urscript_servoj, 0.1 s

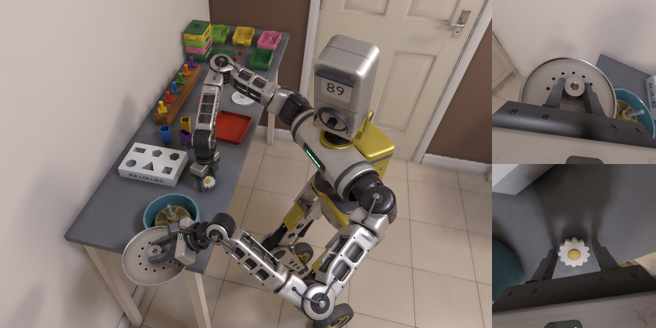R joints 116 55 -125 119 -83 71 -68, 381 -235 24, 0 0 -100, -81 -59 0, 66. L joints 67 26 -50 95 41 -68 29, 625 63 180, 77 -36 -53, -42 -91 0, 35. Torso joints 358. Base. Camera 613 613 1044, -28 -62 -73, -91 42 0
servoj([2.0284, 0.9638, -2.1899, 2.0802, -1.4550, 1.2442, -1.1788]) # right
rq_move(102) # right
servoj([1.1653, 0.4512, -0.8665, 1.6590, 0.7112, -1.1900, 0.5103]) # left
rq_move(173) # left
set_torso([0.358])
set_base([0.000, 0.000, 0.0000])

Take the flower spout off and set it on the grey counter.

servoj([2.0492, 0.9704, -2.1758, 2.0835, -1.4334, 1.2684, -1.1845]) # right
servoj([1.1650, 0.4521, -0.8660, 1.6618, 0.7105, -1.1902, 0.5114]) # left
rq_move(197) # left
set_base([0.000, 0.000, 0.0002])
